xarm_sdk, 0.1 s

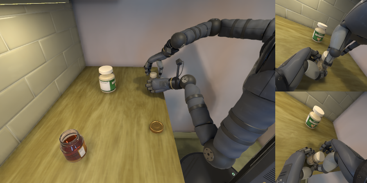R 529 120 100, 0 -1 -100, 95 32 0, 53, tips 15 13 124, 21 80 126, 4 81 125, -13 80 122, -27 83 109. L 528 121 45, 74 -43 -52, -50 -87 0, 36, tips 16 -20 125, 21 -70 125, 4 -71 126, -13 -68 122, -28 -66 109. Camera 113 664 450, 58 -58 -57, -70 -71 1
right.set_servo_cartesian([529.4, 120.2, 100.2, -179.9, 0.5, 108.8])
right.set_gripper_position(471)
right.move_thumb(14.6, 12.6, 124.4)
right.move_index(21.0, 80.5, 125.5)
right.move_middle(3.6, 81.1, 125.1)
right.move_ring(-12.7, 80.4, 121.9)
right.move_little(-27.4, 83.3, 109.5)
left.set_servo_cartesian([527.9, 121.1, 45.0, -179.8, -58.6, -30.2])
left.set_gripper_position(318)
left.move_thumb(16.0, -19.9, 124.7)
left.move_index(21.5, -70.3, 125.5)
left.move_middle(3.5, -71.4, 125.7)
left.move_ring(-12.5, -67.7, 121.8)
left.move_little(-27.9, -66.4, 109.4)

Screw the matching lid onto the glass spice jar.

right.set_servo_cartesian([529.5, 120.4, 100.1, -179.9, 0.0, 134.3])
right.set_gripper_position(475)
right.move_thumb(14.7, 11.6, 124.3)
right.move_index(20.9, 80.8, 125.5)
right.move_middle(3.7, 81.2, 125.0)
right.move_ring(-12.7, 81.5, 121.8)
right.move_little(-27.2, 82.9, 109.3)
left.set_servo_cartesian([528.3, 121.3, 43.7, -180.2, -58.7, -29.9])
left.set_gripper_position(185)
left.move_thumb(16.0, -35.9, 121.7)
left.move_index(21.0, -61.8, 123.6)
left.move_middle(3.7, -64.7, 123.9)
left.move_ring(-12.2, -66.5, 121.5)
left.move_little(-27.9, -66.2, 109.4)
